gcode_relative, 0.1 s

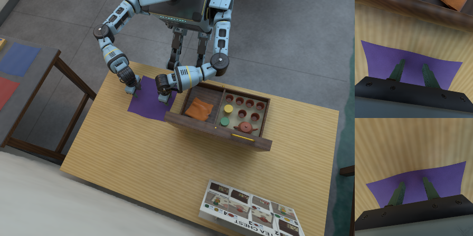R 596 -120 21, 0 0 -100, -100 0 0, 46. L 593 86 23, 0 -1 -100, 100 0 0, 46. Base. Camera 1070 459 1222, -30 -22 -93, -33 94 -11

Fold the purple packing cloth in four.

T1 G91 G1 X0.5 Y0.4 Z-1.1
T2 G91 G1 X0.0 Y0.0 Z-1.5
